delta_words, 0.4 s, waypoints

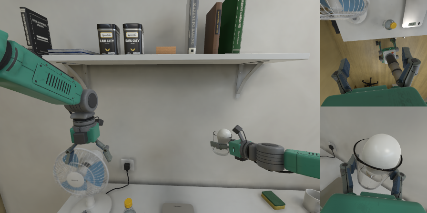R 282 317 605, -36 24 90, 93 0 37, 75. L -246 299 431, 0 100 0, 100 0 8, 116. Base. Camera 729, 0 23 97, 100 0 0

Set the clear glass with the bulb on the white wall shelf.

R right 39 up 136 near 84 cw 11 close 9 L right 0 tipaway 0 B500500500
